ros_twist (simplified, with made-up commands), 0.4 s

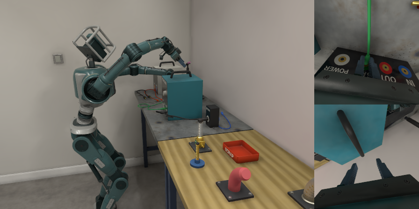R 635 -76 1248, 69 15 -71, 9 95 29, 56. L 701 215 938, 37 -2 -93, 4 100 0, 13. Base. Camera 93 -1645 1487, 21 93 -30, 97 -23 -3

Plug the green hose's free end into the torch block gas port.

right_twist: {linear: {x: 0.000, y: 0.000, z: 0.000}, angular: {x: 0.00, y: 0.00, z: 0.00}}
right_gripper: {position: 0.056}
left_twist: {linear: {x: 0.031, y: -0.001, z: 0.000}, angular: {x: 0.00, y: -0.03, z: 0.00}}
left_gripper: {position: 0.000}
cmd_vel: {linear: {x: -0.001, y: 0.000}, angular: {z: 0.002}}
